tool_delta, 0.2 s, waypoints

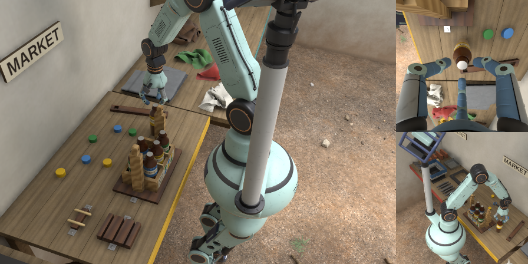R -108 854 1065, 0 100 -1, -70 1 72, 47, tips 0 -31 146, 27 16 147, -27 16 146. Base. Camera 1041, 6 69 72, 100 -8 0

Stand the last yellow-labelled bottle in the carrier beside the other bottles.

R499501520499499500494t500505500i495497500m504498500 B500500500
